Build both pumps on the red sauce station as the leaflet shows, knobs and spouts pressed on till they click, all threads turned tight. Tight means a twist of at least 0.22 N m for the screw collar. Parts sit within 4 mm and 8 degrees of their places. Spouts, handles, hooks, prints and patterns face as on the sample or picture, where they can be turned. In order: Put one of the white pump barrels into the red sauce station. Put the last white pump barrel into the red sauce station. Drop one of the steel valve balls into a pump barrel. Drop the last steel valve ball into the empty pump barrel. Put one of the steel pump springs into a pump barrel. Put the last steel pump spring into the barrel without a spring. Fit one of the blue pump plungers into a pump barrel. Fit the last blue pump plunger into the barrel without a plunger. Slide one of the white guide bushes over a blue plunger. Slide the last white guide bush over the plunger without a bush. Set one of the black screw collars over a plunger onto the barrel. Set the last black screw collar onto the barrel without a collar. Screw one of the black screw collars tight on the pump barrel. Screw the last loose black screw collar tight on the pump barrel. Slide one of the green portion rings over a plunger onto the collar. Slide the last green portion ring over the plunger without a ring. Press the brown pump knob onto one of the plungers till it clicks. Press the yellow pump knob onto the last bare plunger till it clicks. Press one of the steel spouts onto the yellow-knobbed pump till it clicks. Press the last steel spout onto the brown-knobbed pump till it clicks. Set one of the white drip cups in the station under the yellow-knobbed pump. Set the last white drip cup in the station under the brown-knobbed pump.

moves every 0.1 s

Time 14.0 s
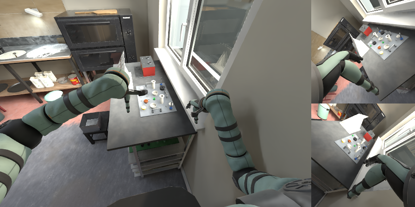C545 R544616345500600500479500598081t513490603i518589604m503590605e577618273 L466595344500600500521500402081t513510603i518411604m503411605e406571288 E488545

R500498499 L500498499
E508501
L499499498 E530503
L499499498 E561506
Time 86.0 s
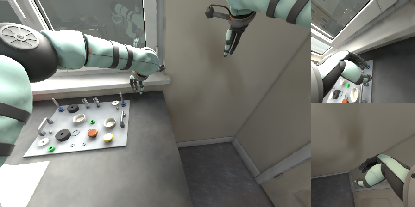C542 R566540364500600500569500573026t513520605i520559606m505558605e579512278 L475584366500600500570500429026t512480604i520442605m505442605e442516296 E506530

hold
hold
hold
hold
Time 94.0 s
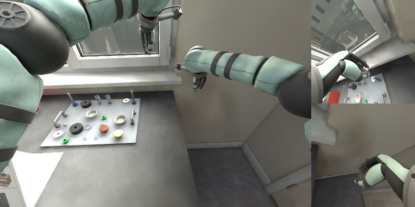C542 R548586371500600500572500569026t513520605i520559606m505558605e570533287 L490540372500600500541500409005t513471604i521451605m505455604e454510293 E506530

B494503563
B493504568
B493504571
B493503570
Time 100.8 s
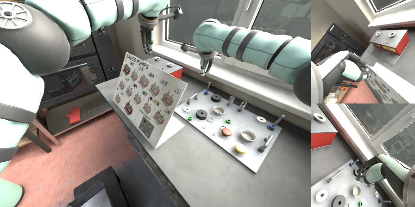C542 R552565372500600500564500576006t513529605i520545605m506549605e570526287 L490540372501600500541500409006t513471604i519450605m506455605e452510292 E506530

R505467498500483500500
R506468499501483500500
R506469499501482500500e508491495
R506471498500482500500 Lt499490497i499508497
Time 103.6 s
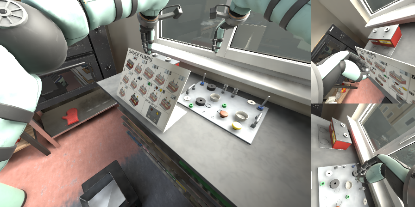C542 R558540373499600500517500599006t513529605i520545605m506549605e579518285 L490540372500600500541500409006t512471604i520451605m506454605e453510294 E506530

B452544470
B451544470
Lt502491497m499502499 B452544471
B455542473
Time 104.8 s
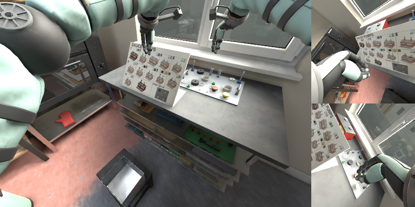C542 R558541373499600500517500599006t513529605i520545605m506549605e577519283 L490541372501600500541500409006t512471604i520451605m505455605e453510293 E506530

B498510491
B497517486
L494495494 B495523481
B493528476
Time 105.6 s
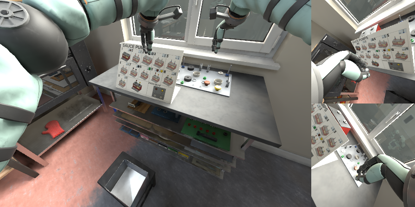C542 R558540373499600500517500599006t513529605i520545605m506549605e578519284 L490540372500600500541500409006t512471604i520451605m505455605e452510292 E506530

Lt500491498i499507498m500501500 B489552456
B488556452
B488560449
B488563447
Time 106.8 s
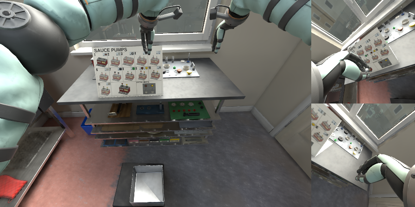C542 R558540373499600500517500599006t513529605i520545605m506549605e577519283 L490540372500600500541500409005t511471604i521451605m505454605e452510293 E506530

B486568443
B487565445
B488563447
B488560449
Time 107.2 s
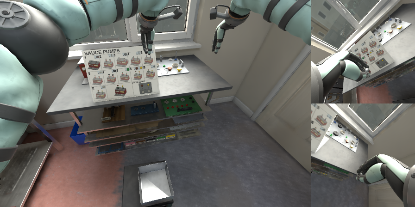C542 R558540373499600500517500599006t513529605i520545605m506549605e579519285 L490540372500600500541500409005t512471604i521451606m505455605e454510292 E506530

B488557452
Rt500510496i499497499m499493497 B489553455
B490548459
B491544463
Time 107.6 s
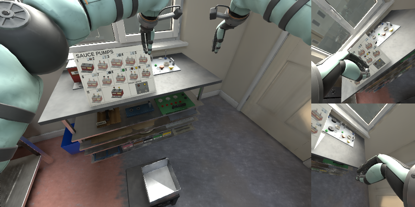C542 R558540373500600500517500599006t513529605i520545605m505549605e579519284 L490540372501600500541500409005t512471604i521451606m505455605e454510292 E506530

B492539467
B492534471
B493528476
B495523481
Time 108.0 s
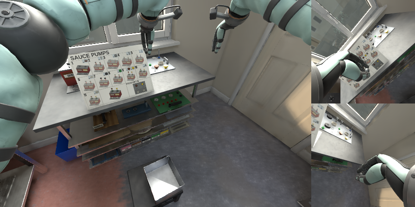C542 R558540373500600500517500599006t513529604i520545605m505549605e578519283 L490540372501600500541500409005t512471604i521451606m505455605e453510292 E506530

B496517486
B497511490
B499505495
hold
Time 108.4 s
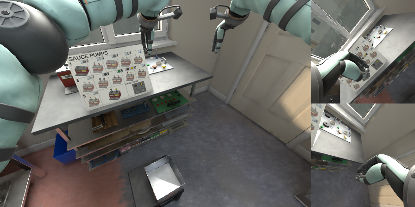C542 R558540373500600500517500599006t513529604i520545605m505549605e578519282 L490540372501600500541500409005t512471604i521451606m505455605e453510292 E506530

hold
hold
Lt503490497i498508497
hold
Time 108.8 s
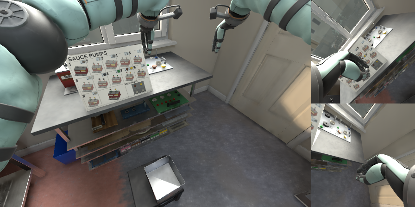C542 R558540373499600500517500599006t513529604i520545605m505549605e577518282 L490540372500600500541500409005t512471605i521451606m505455605e452510292 E506530

hold
hold
hold
B500501501
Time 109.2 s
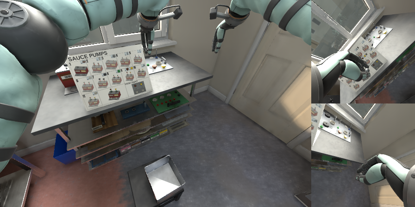C542 R558540373499600500517500599006t513529604i520545605m505549605e577518282 L490540372500600500541500409005t512471605i521451605m505455605e452510292 E506530

B500507504
B499518509
B499529514
B498539520
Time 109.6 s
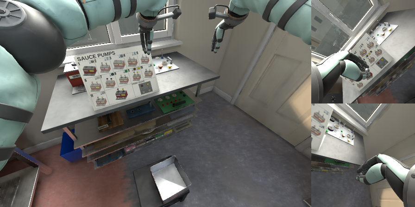C542 R557541373499600500517500599006t513529604i520545605m505549605e574518282 L489540372500600500541501409005t512471605i521451605m505455605e448510292 E506530

B497548525
B497555529
B497561531
B496564533
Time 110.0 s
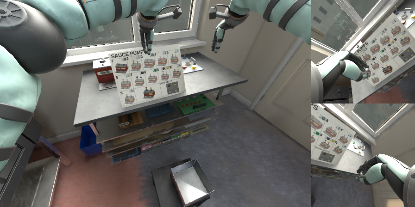C542 R557540373499600500517500599006t513529604i520545605m505549605e581518280 L490540372500600500541500409005t512471605i521451605m505455605e456510292 E506530

B496565534
B496564534
B496562532
B496558530
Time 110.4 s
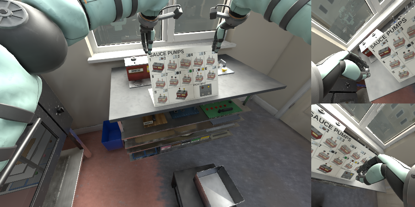C542 R558540373500600500517500599006t513529604i520545605m505549605e578518281 L490540372501600500541500409005t512471605i521451605m505455605e452510292 E506530

B497551527
B498543523
B498534517
B499523512
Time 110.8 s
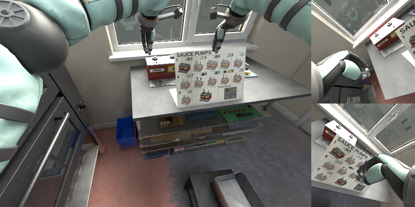C542 R558540373500600500517500599006t513529604i520545605m505549605e581518281 L490540372501600500541500409005t512471605i521451605m505455605e455510292 E506530

Rt499509498i499496499 B500512507
B502504502
B507501500
B515501500
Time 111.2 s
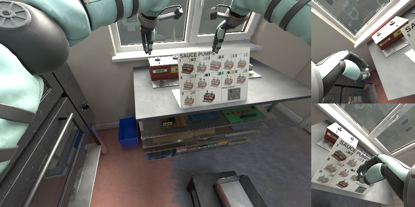C542 R558540373499600500517500599006t512529605i520544606m505549605e577519282 L490540372500600501541501409005t512471605i521451605m505455605e452510293 E506530

B523502501
Rt500511496 B530503502
Ri498496498 B536504503
B543505503
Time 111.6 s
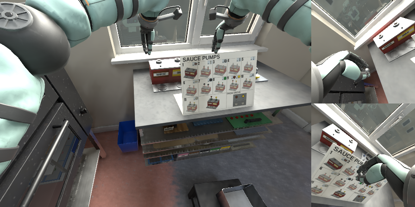C542 R558541373499600500517500599006t512529605i520544605m505549605e577519280 L490540372501600500541500409005t512471605i521451605m505455605e453510290 E506530

B548506503
Rt501511497 B552506503
Rt501510498i500497499m500494498 B555506504
B557507504
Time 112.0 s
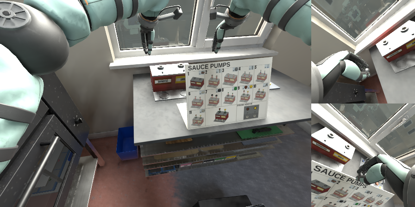C542 R558540373499600500517500599006t512529605i520545605m505549606e577519279 L490540372500600500541500409005t512471605i521451605m505455605e452510289 E506530

B558507504
B559507504
B558507504
B555507504
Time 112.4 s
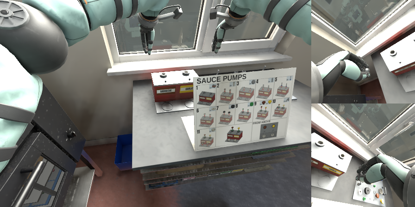C542 R558540373499600500517500599006t513529605i520545605m505549606e577518278 L490540372500600500541500409005t512471605i521451605m505455605e452510289 E506530

B552506503
B548505503
B543505503
B537505503
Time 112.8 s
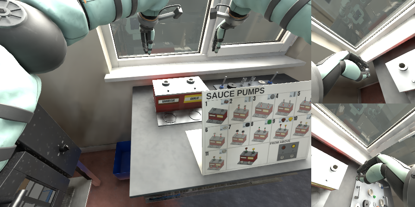C542 R558540372499600500517500599006t513529605i520545605m505549606e577518281 L490540371500600500541500409005t512471605i521451605m505455605e451509291 E506530

B531504502
B523503501
B515502501
B508501501
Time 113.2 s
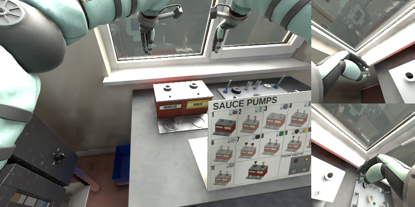C542 R558540372499600500517500599006t513529605i520545605m505549606e578518280 L490540371500600500541500409005t512471605i521451605m505455605e451509290 E506530

hold
hold
hold
hold
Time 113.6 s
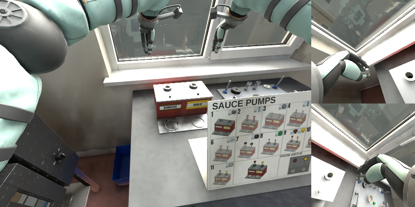C542 R558540373499600500517500599006t513529605i520545605m505549606e577518282 L490540372500600501541500409005t512471605i521451605m505455605e452510292 E506530

hold
hold
hold
hold
